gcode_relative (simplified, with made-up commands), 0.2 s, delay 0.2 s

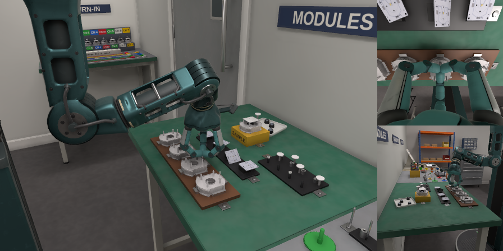R 348 -28 45, 0 0 -100, -65 -76 0, 0, tips 0 -8 137, 7 4 138, -7 4 137. Base. Camera -45 -535 429, 52 75 -42, 82 -58 -2

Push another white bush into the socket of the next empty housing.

G91 G1 X-0.5 Y-0.5 Z-7.0
